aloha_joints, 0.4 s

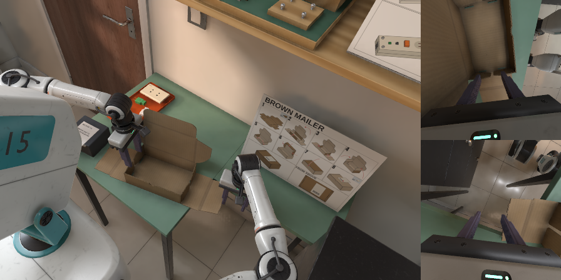R joints 90 36 -94 83 -90 86 -150, 531 -206 12, 1 0 -100, -28 96 0, 60. L joints 100 45 -95 112 -84 87 -9, 424 173 74, 3 -3 -100, -97 -26 -2, 59. Torso joints 269. Base. Camera 68 -341 955, 53 31 -79, 60 -80 9
[1.748, 0.792, -1.664, 1.953, -1.457, 1.516, -0.153, 0.46, 1.567, 0.633, -1.644, 1.444, -1.568, 1.495, -2.612, 0.47, 0.269, 0.000, 0.000, 0.000]

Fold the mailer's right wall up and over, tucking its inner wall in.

[1.713, 0.789, -1.686, 1.934, -1.473, 1.490, -0.171, 0.48, 1.611, 0.606, -1.606, 1.452, -1.515, 1.549, -2.578, 0.47, 0.268, 0.000, 0.000, 0.000]
